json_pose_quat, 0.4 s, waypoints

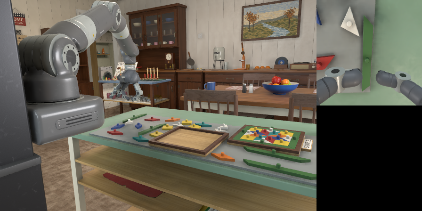R 689 387 124, 0 6 -100, -8 99 6, 19, tips 0 -22 158, 30 125 157, 0 20 160, -30 125 157. Base. Camera -240 -621 357, 74 64 -19, 65 -76 -4
{"arm": {"position": [0.689, 0.387, 0.124], "rotation": [0.001, 0.042, -0.999, -0.030], "gripper": 0.019, "thumb": [0.000, -0.022, 0.158], "index": [0.030, 0.125, 0.157], "middle": [0.000, 0.020, 0.160], "ring": [-0.030, 0.125, 0.157]}, "base": [0.000, 0.000, 0.000]}

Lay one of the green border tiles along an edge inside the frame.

{"arm": {"position": [0.688, 0.388, 0.125], "rotation": [0.000, 0.042, -0.999, -0.030], "gripper": 0.018, "thumb": [0.000, -0.021, 0.158], "index": [0.030, 0.126, 0.156], "ring": [-0.030, 0.126, 0.156]}, "base": [0.025, 0.000, 0.007]}
